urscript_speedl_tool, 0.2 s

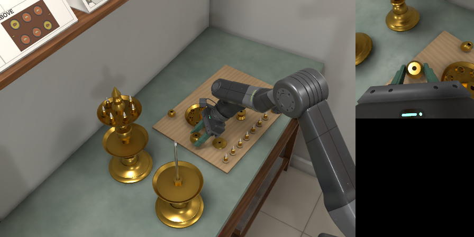R 26 1064 937, -63 77 -12, -17 1 98, 47. Base. Camera 1912, -3 72 70, 100 4 0

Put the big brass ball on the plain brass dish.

speedl(in_tool([0.115, -0.034, -0.117, 0.02, 0.01, -0.09]), a=5)
rq_move(168)
set_base([0.000, 0.000, 0.00])
